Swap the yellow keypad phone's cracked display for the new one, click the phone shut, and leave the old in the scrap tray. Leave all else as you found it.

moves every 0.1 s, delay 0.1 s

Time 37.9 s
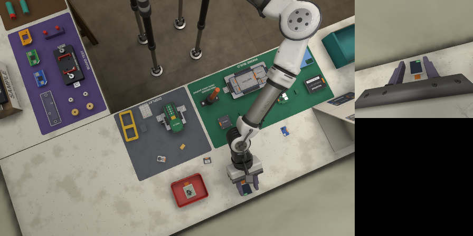C582 R565715214529556423406500465047e579636332

hold
R500504499
R500508498499501500500
R500511498
R501511499
R500508500
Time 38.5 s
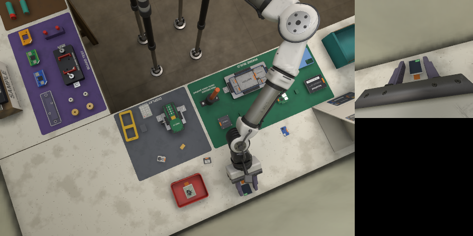C582 R565718213528556422406500466047e580639332

R500505500
R500502500
hold
hold
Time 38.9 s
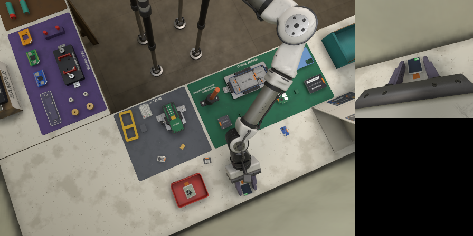C582 R565720213528556422406500466047e580641331

R500500500500500500497
hold
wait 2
R500500500500500500497
hold
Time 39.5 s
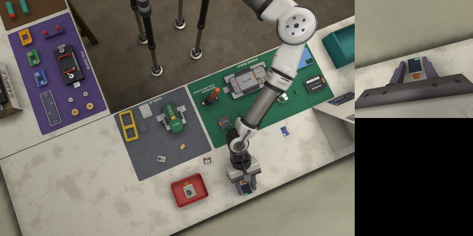C582 R565720213528556422406500466042e580641331

R500500500500500500497
hold
R500500500500500500497
hold
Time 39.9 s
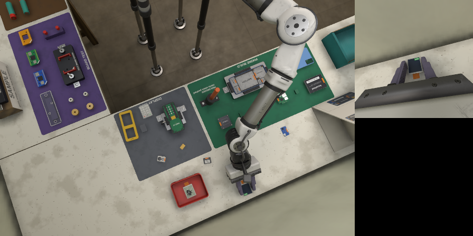C582 R565720213528556422406500466036e580641331

R500500500500500500497
hold
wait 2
R500497500
R500493500
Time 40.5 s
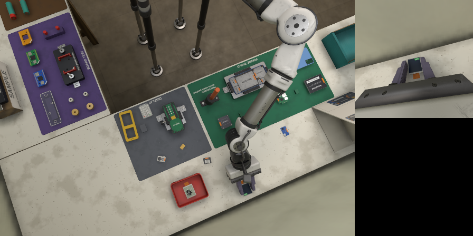C582 R565720213528556422406500466035e580641331

R500488500e498488499
R500485500e498485500
R499486500e499488501
R500490500
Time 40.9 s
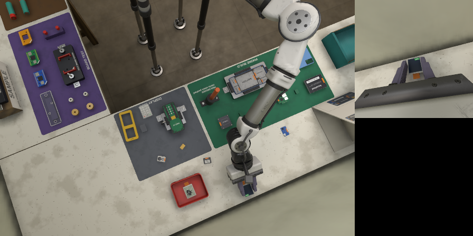C582 R565715213528556422406500466035e579637332

hold
hold
hold
R496496504
R491491509
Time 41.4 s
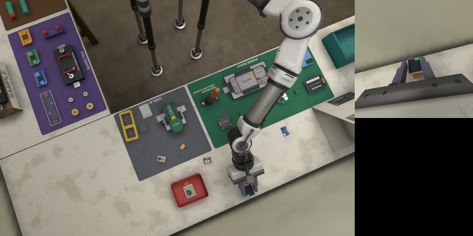C582 R565713213528556422406500466035e579636332

R483484516
R477478523500499500500e502477508
R471473529e501471510
R467470532500499500500e504478512
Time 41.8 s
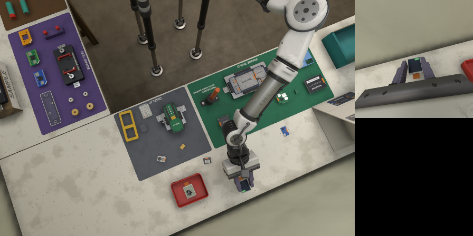C582 R559708220528556422406500466035e581630335

R465471535501499500500e506486513
R464473535
R461479537e503493507
R459485538500499500500e503502503
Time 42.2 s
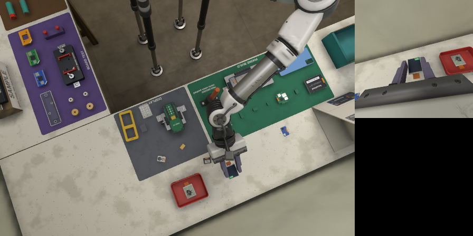C582 R545696234529556422406500465035e583622340

R459493540e499504497
R459499540e494501492
R458504540500499500500e488502485
R459509540e483506480
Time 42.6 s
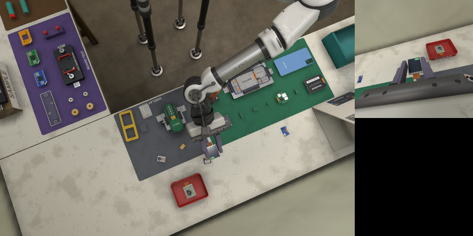C582 R529691250530556422407500464035e582622339

R460513539e481509477
R460517538501499500500e475512472
R462519537e470511470
R465518534500499499500e468513470
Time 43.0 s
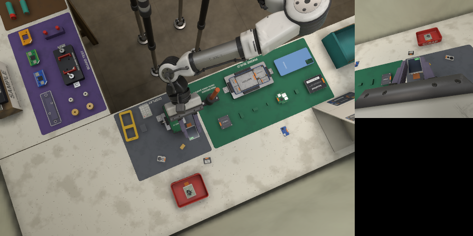C582 R512696267530556423407500463035e575625330

R471517528e473517475
R477515522e477517480
R486512514e483509487
R493509508e487500492
